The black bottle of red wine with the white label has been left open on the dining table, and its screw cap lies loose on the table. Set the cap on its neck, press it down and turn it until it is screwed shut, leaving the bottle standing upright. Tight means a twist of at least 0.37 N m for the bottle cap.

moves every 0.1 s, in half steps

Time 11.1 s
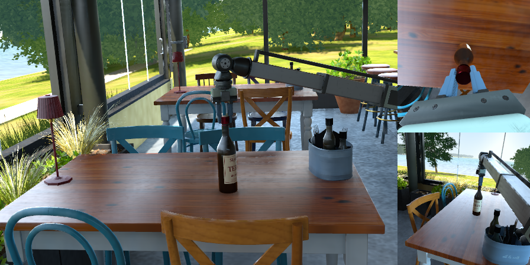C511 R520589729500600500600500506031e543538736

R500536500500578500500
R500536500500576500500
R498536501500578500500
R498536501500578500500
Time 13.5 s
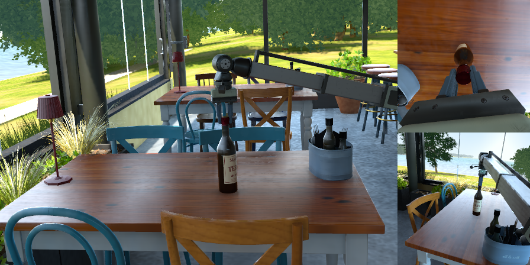C511 R520590729500600500400500495031e543539736

R500536500500540500500
R498536501500534500500
R497502499500490500500
hold
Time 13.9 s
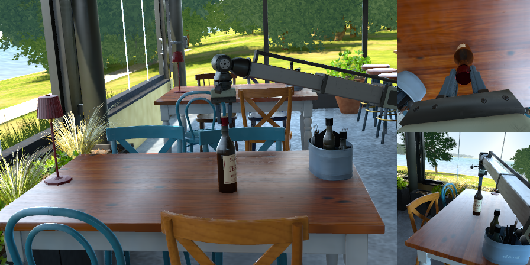C511 R519590729500600500400500501031e543538736

hold
hold
hold
R501502497500500500513
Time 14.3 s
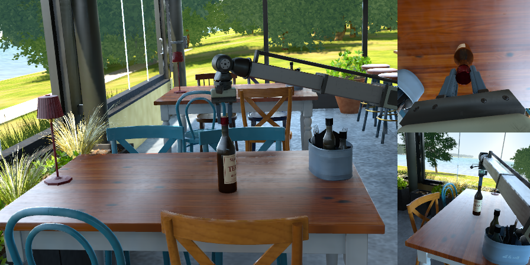C511 R519590729500600500400500501031e543538736

hold
hold
hold
R500504500
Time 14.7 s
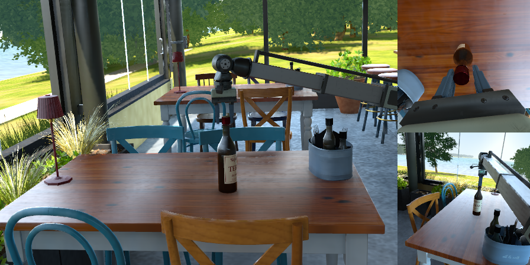C511 R520590729500600500400500501044e543538736

hold
R500498500500500500516
R500482500
R500460500
